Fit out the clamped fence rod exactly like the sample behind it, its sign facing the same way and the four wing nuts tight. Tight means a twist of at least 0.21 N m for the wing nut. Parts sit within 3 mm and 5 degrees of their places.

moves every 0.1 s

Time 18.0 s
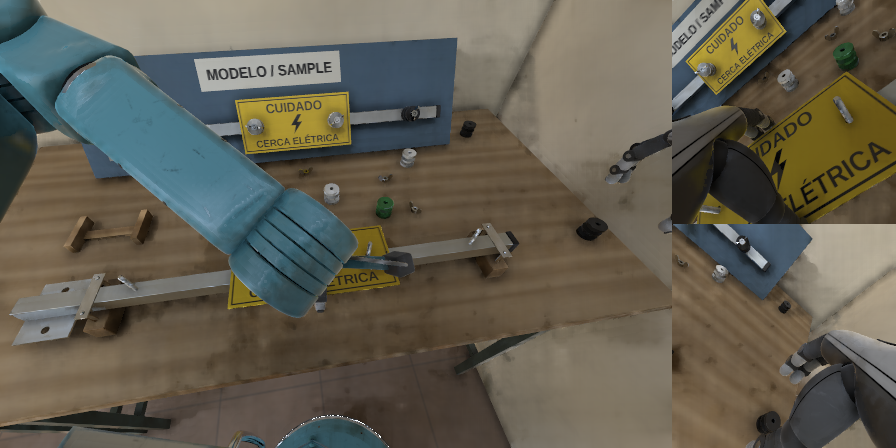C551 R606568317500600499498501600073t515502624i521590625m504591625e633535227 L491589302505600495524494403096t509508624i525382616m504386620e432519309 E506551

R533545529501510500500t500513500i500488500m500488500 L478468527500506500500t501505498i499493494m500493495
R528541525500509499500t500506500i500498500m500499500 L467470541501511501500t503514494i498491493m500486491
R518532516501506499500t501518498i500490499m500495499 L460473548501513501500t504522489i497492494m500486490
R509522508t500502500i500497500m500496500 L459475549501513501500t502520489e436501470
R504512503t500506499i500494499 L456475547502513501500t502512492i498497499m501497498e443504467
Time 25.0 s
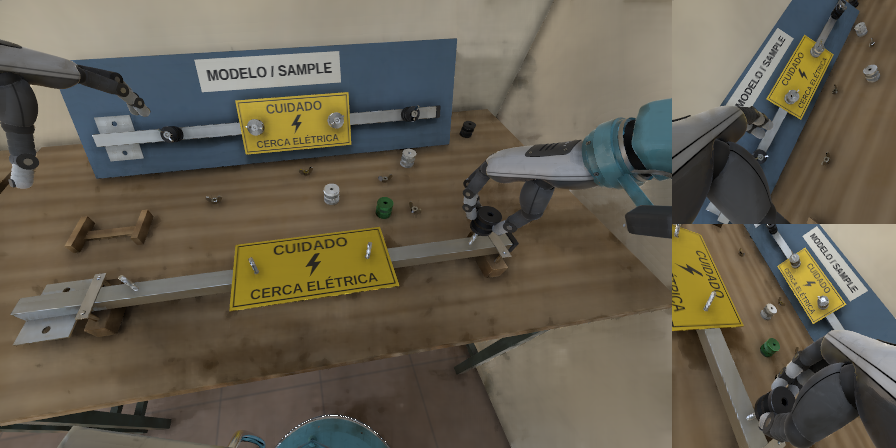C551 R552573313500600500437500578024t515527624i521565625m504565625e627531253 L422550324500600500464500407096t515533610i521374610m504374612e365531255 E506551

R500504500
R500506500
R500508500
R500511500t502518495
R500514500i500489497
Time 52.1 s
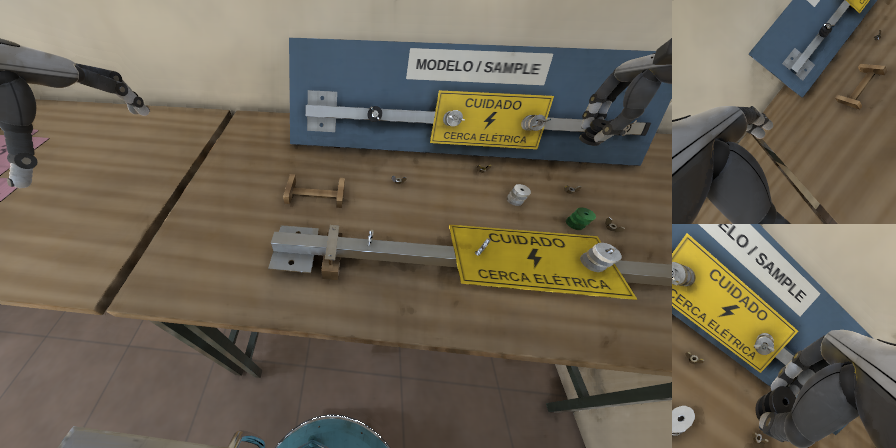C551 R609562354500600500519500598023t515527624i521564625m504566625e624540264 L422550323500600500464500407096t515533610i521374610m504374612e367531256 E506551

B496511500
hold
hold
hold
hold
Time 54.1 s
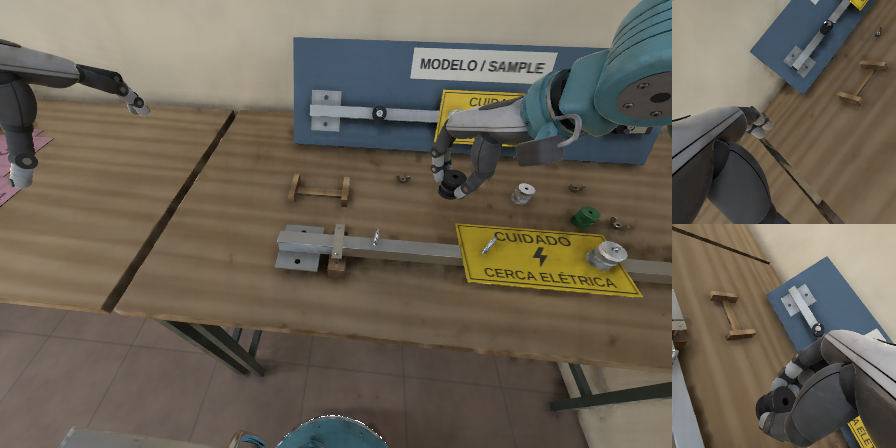C551 R537566323500600501456499590023t515527624i521564625m504566625e614543274 L422550323500600499464499407096t515533610i521374610m504374612e365531255 E506551

R440503474500484500500e471499529
R445505476500485501500e470499526
R453508480500486501500
R469512487500491501500
R485514493
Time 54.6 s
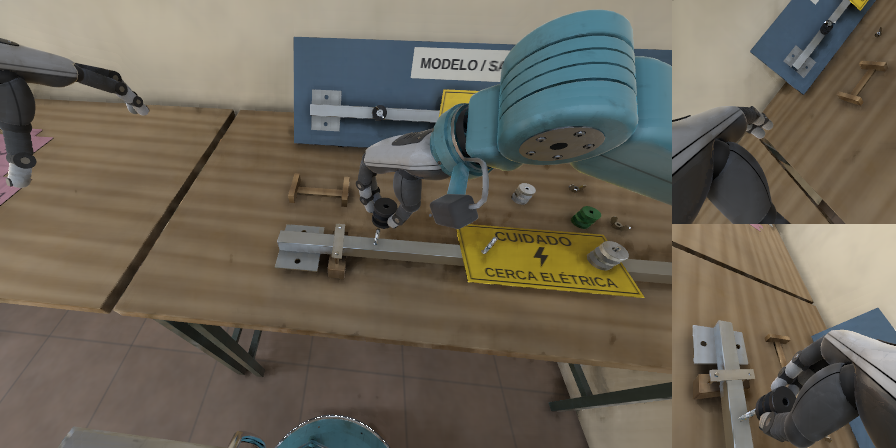C551 R514570313499600501437499578023t515527624i521564625m504566625e600544286 L422550323500600499464499407096t515533610i521374610m504374612e365531255 E506551

R495510497
hold
hold
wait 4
R500500501
hold
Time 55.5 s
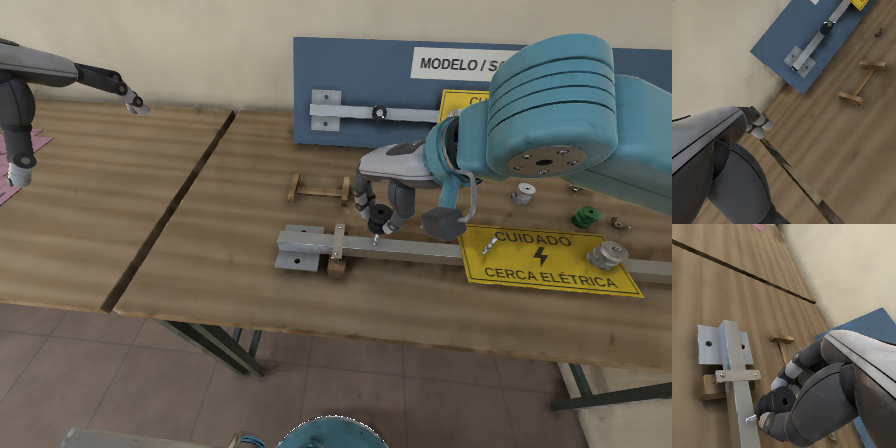C551 R514572312499600501437498578023t515527624i521564625m504566625e599546286 L422550323500600500464500407096t515533610i521374610m504374612e365531255 E506551

hold
hold
R501501499499500499500
R501502499
R500502499499500499500
R500502500
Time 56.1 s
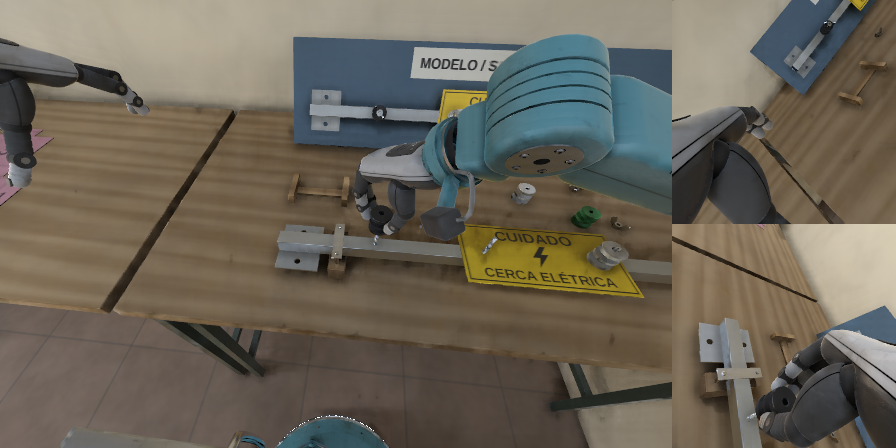C551 R514572312500600500437500578023t515527624i521564625m504566625e599546287 L422550323500600500464500407096t515533610i521374610m504374612e365531255 E506551

R500502500
R500504500
R500506500
R500508500
R500511500
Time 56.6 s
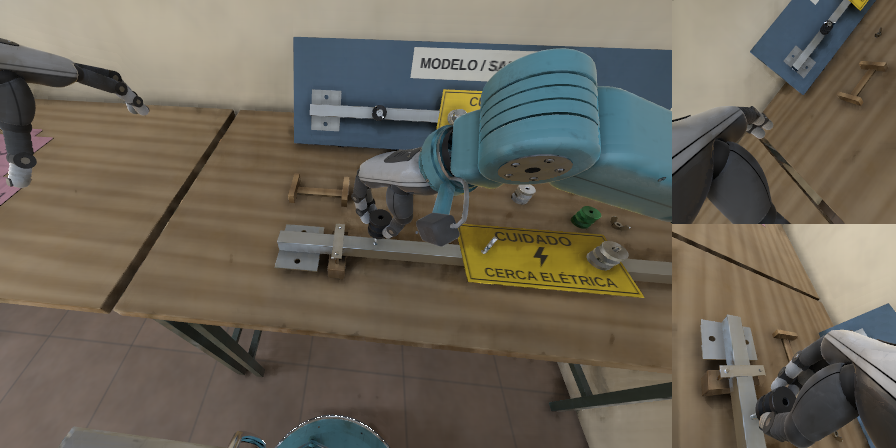C551 R514575312500600500437500578023t515527624i521564625m504566625e599547286 L422550323500600500464500407096t515533610i521374610m504374612e365531255 E506551

R500514500t502516495i499491497m501494498
R500515500
R500514499
R500511500t502518495i499490497m501493498
R500508500t502520494i499488496
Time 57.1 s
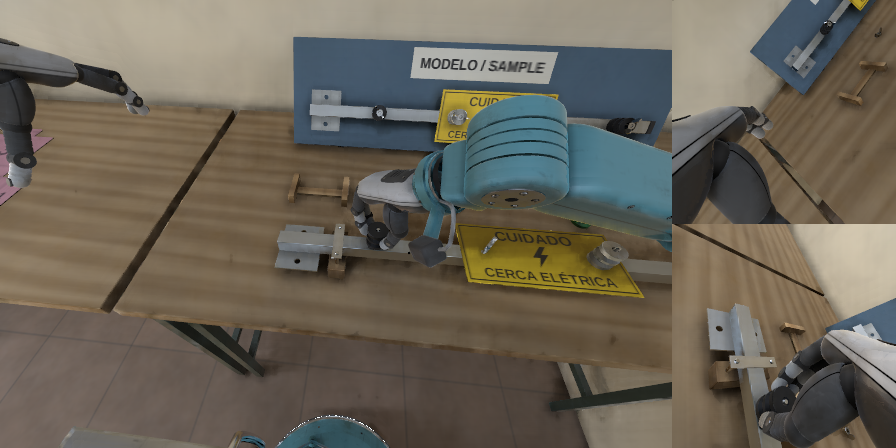C551 R514582312500600500437500578023t516527624i521565625m504566625e600552285 L422550323500600500464500407096t515533610i521374610m504374612e365531255 E506551

R500504500m500492497
hold
hold
R500499500t501515496i499491498m500494498
R500498500t500505499i500497499m500498499
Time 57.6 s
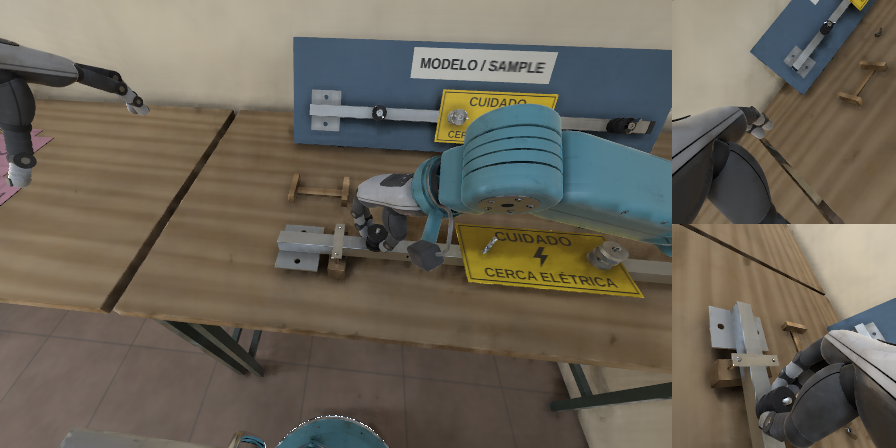C551 R514583312500600500437500578023t516527624i521565625m504566625e600552285 L422550323500600500464500407096t515533610i521374610m504374612e365531255 E506551

R500497500t500499500i500501500m500501500
R500497500t500499500i500501500m501501500
R500497500t500498500i500502500m501502500
R501495501t500498500i500502500m500502500
R507487504t500495500i500506500m500507500
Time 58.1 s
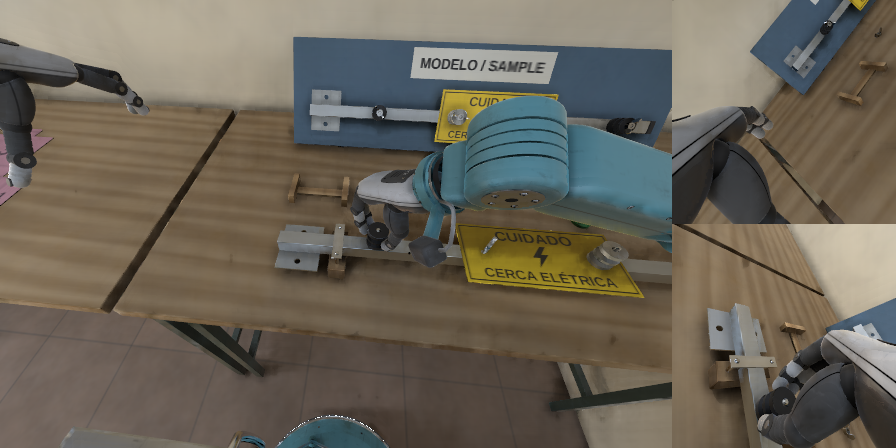C551 R514581312500600500437500578028t515524624i521567625m505569625e600551285 L422550323500600500464500407096t515533610i521374610m504374612e365531255 E506551

R517480508t500491500i500510500m500509500
R536485516t500493500m500508500
R553496525t500495500
R562504529e538498463
R563507529
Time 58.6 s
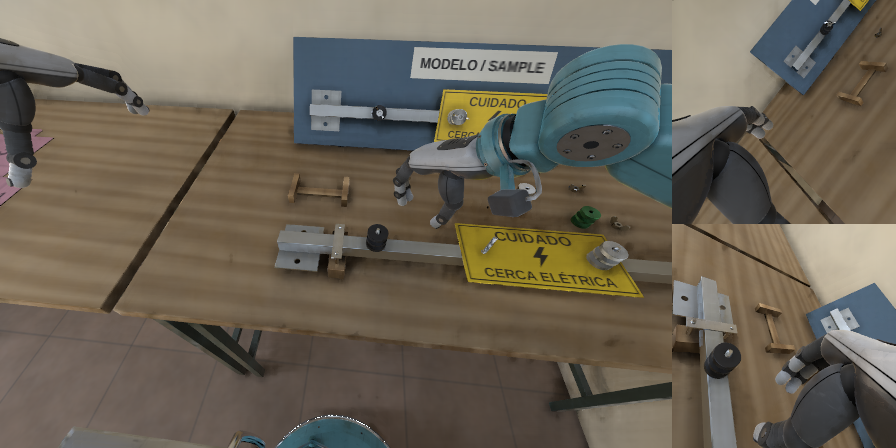C551 R534577322500600500437500578046t515516624i521577625m504578625e613548274 L422550323500600500464500407096t515533610i521374610m504374612e365531255 E506551

R563507529
R563508529
R563508530
R563508530
R562507530
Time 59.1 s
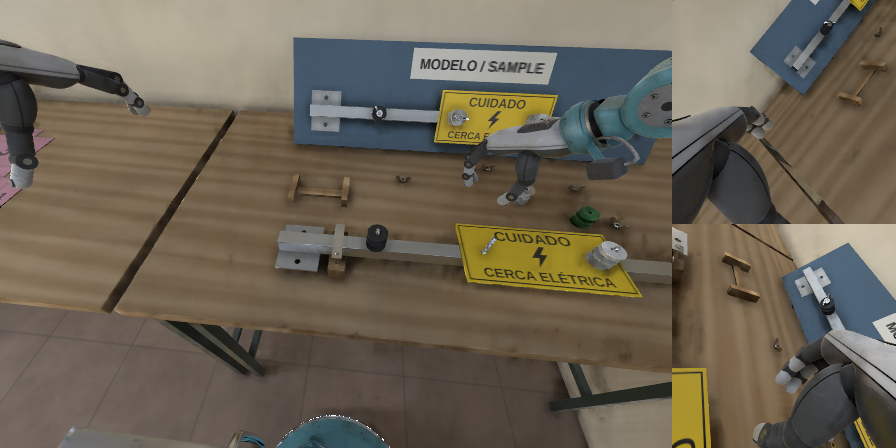C551 R567581337500600500437500578047t515516624i521577625m504578625e622549262 L422550323500600500464500407096t515533610i521374610m504374612e365531255 E506551

R561508529
R557509526
R550510523
R534512516
R518513509e498501504
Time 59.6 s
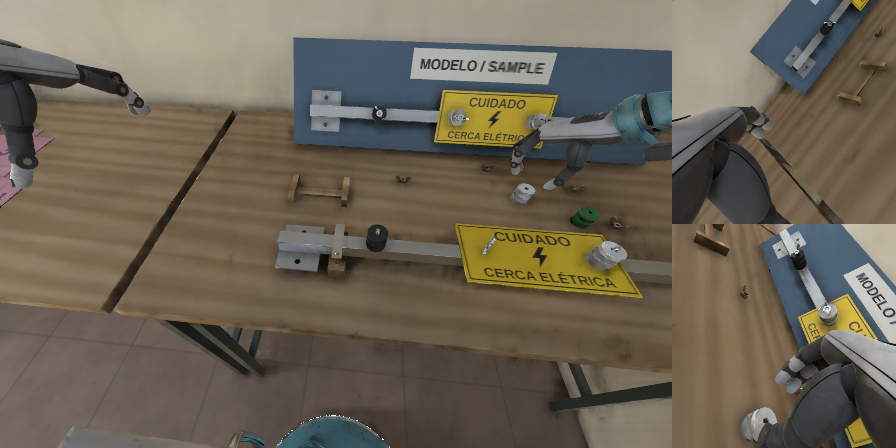C551 R594586350499600500437500578047t515516624i521577625m504578625e621550264 L422550323500600500464500407096t515533610i521374610m504374612e365531255 E506551

R507509504e500499501
R503503501
R500500500500500500500
hold
hold
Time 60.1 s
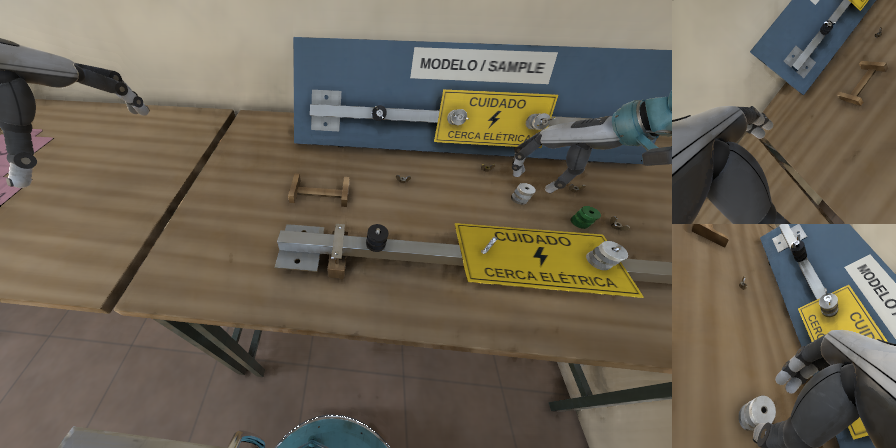C551 R596588351500600500437500578047t515516624i521577625m504578625e621550264 L422550323500600500464500407096t515533610i521374610m504374612e365531255 E506551

R500510500500502500500
R499520500500504500500
R499523499
R499519500
R500511500
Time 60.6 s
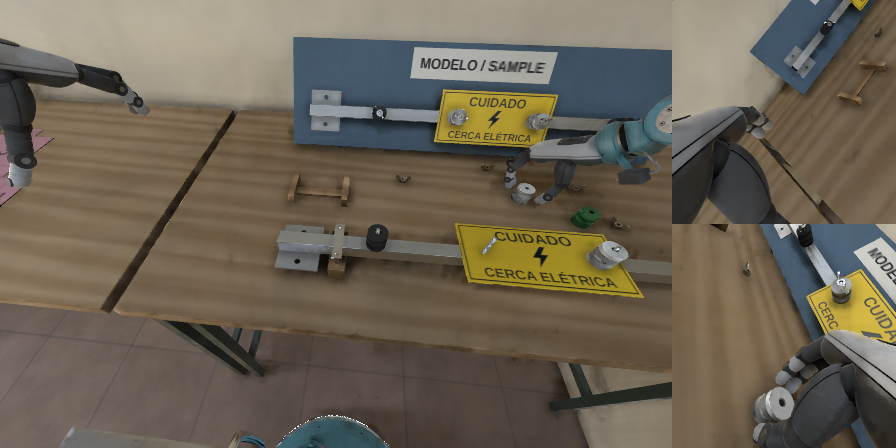C551 R596596350500600499440500580047t515516624i521577625m504578625e621553263 L422550323500600500464500407096t515533610i521374610m504374612e365531255 E506551

hold
hold
hold
Rt500506500i500495500m500494500
Rt500512500i500489500m500489500
Rt500512500i500489500m500488500
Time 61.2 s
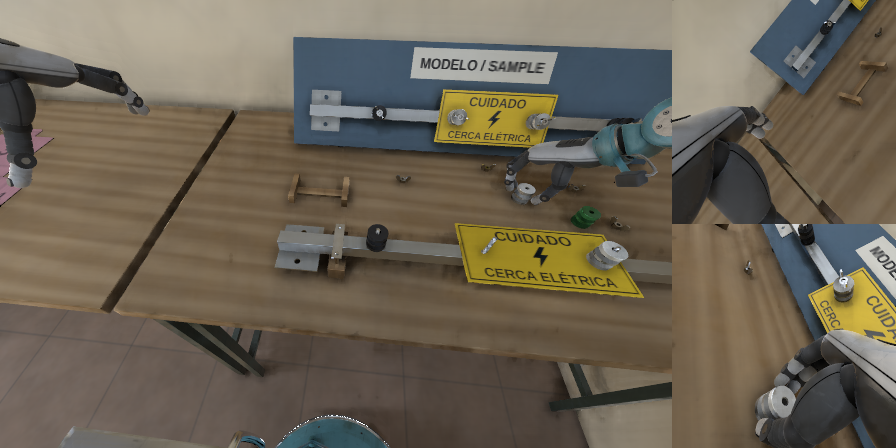C551 R596597350500600500440500580032t515523624i521570625m504571626e621553262 L422550323500600500464500407096t515533610i521374610m504374612e365531255 E506551

Rt500503500i500499500m500499500
Rt501511497i500494498m500497498
Rt502521493i500487496m500494497
Rt502527491i500482495m500490497
Rt502524492
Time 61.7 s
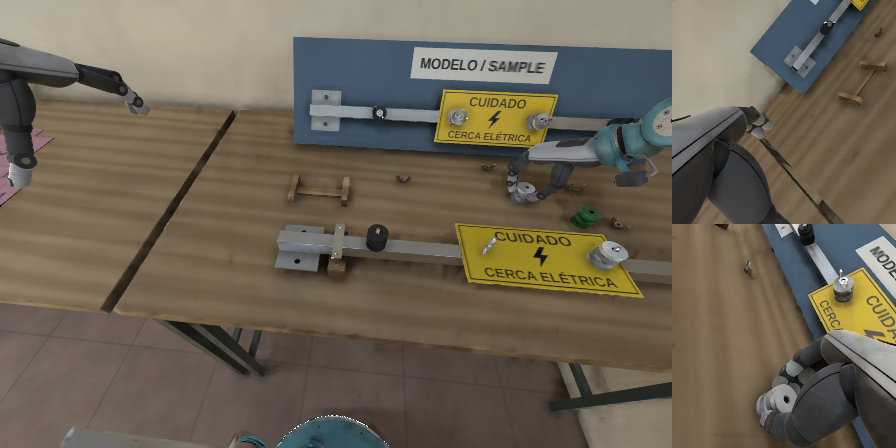C551 R596597350500600500440500580023t515529623i522567625m504568625e621553262 L422550323500600500464500407096t515533610i521374610m504374612e365531255 E506551

Rt502521494i499485496
Rt502516495i499489497m500493498
Rm500494498
Ri499490497
Rt503516495
R500498499
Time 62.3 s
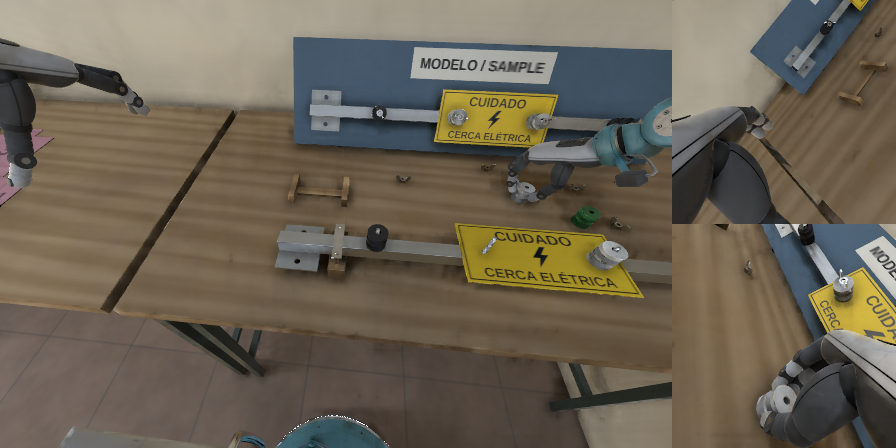C551 R596597350500600500440500580024t515528624i521567625m504568625e621553262 L422550323500600500464500407096t515533610i521374610m504374612e365531255 E506551

R496486496
R490472490
R477466475
R465468461500499500500t502518495i499488497
R457471454t502521493i499486495m501493497
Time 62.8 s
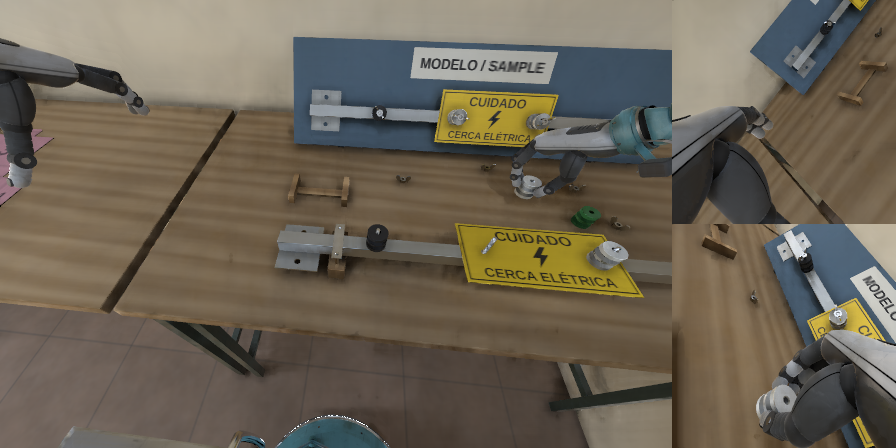C551 R587584341500600500440500580024t516528624i521567625m504567625e625549256 L422550323500600499464500407096t515533610i521374610m504374612e365531255 E506551

R455474452499498501500t502524492i499484495m501492497
R455475451t503525491m501491497e507487486
R455475451e505487490
R458478454499498500500e502489497
R463484460
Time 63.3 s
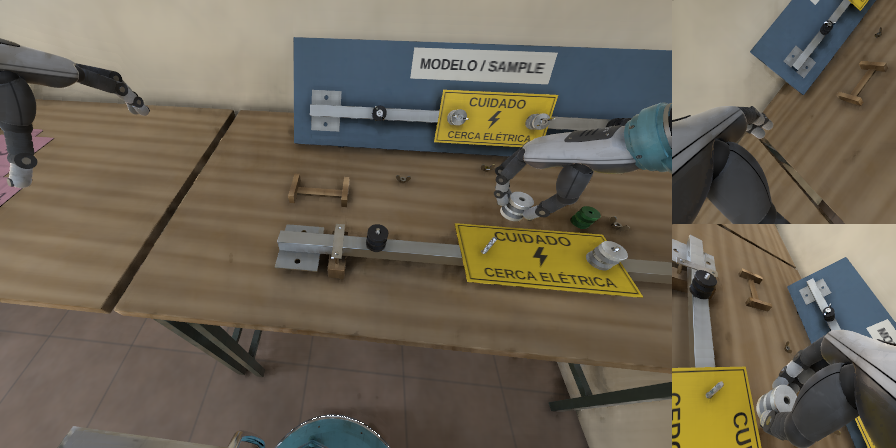C551 R564571316500600500438500578023t515529624i521566625m504567625e629543249 L422550323500600500464500407096t515533610i521374610m504374612e365531255 E506551

R474496473t503524492
R485506485
R493507493t502522492i500485495m500492497
R498503498t502515495i500490497m500494498
Rt502513496i500491497m500495498
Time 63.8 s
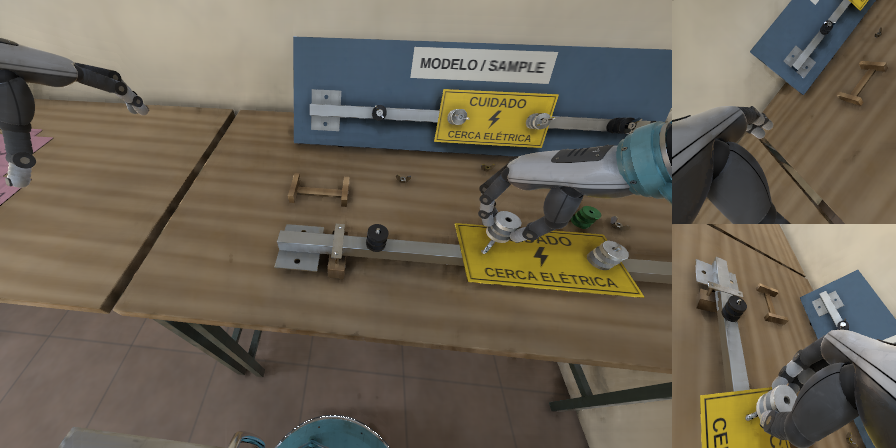C551 R556571308500600499437501578023t515529624i521566625m504567625e629543250 L422550323500600500464500407096t515533610i521374610m504374612e365531255 E506551

hold
Rt502515496
R500501499500500501500t502517495i499489497m500494498
R500502498501500501500
R500502498502500501500t502518495m500493498
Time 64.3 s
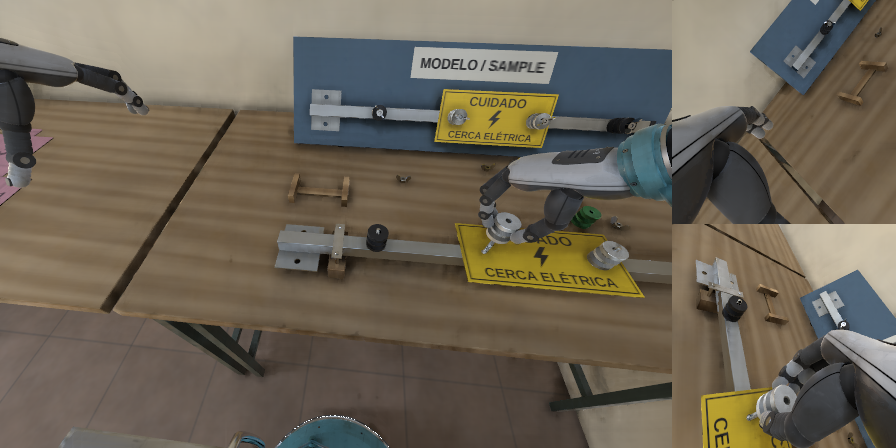C551 R556572308499600500437500578024t516528624i521566625m504567625e629543249 L422550323500600500464500407096t515533610i521374610m504374612e365531255 E506551

R500502499
R500502500
R500503500
R500505500
R500507499
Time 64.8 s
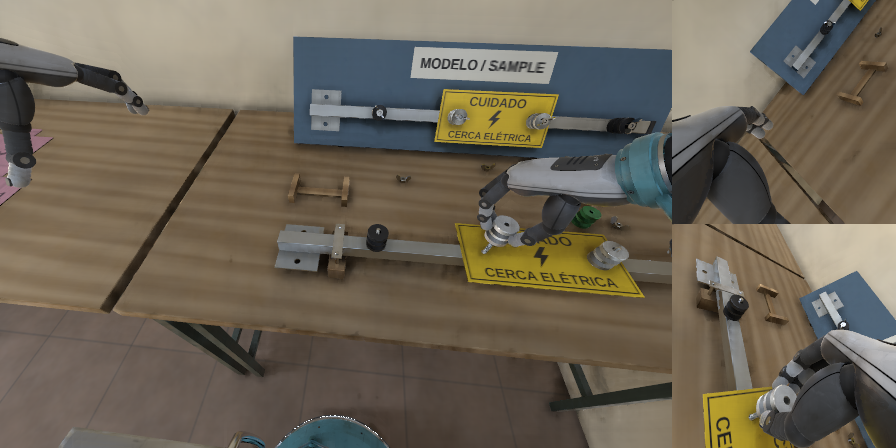C551 R556573307499600501437498578023t516528624i521567625m504567625e629543247 L422550323500600500464500407096t515533610i521374610m504374612e365531255 E506551

R500510500
R500513500
R500515500
R500515500
R500512500
